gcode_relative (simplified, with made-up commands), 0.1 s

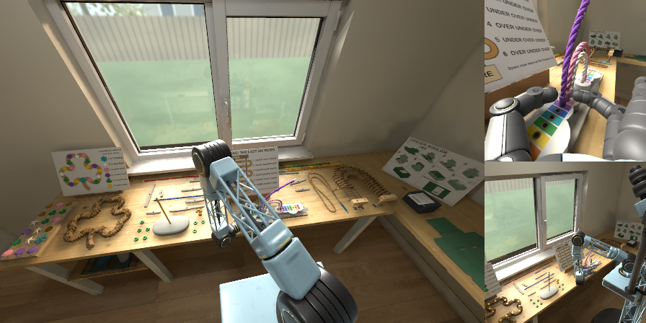R 544 -25 64, 46 -88 -6, -89 -46 1, 24, tips 0 -25 159, 30 123 159, 0 22 160, -30 125 157. Base. Camera 23 188 906, 75 -14 -65, -19 -98 0

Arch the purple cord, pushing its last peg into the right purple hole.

G91 G1 X-1.2 Y2.2 Z1.5 A0.0 B0.0 C0.0 S27.5
